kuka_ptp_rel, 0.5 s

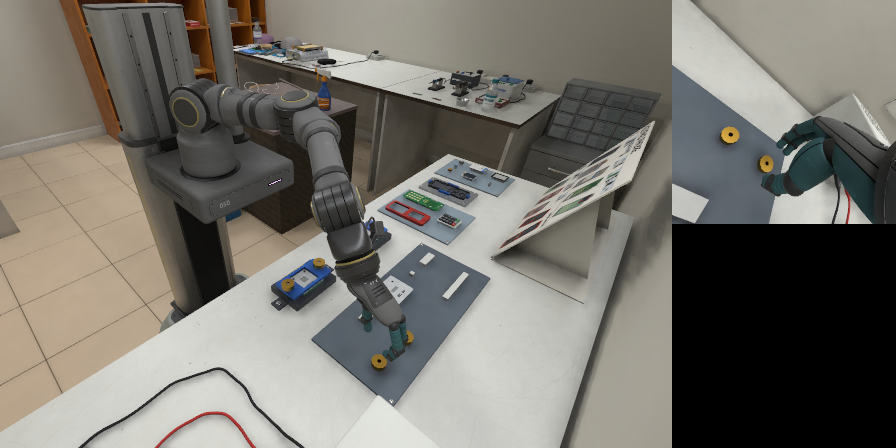R joints -26 85 -82 66 102 53 -35, 674 -95 861, -1 0 -100, 98 -20 -1, 38, tips 13 14 105, 20 65 105, 5 65 106. Torso joints 533. Base. Camera 830 -397 1315, -52 62 -59, 74 67 4

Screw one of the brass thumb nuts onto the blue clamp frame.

PTP_REL {A1 1.79, A2 0.82, A3 0.30, A4 -2.41, A5 0.07, A6 -0.51, A7 0.54}
GRIP(37.7)
SET_torso({t1 -2.0})
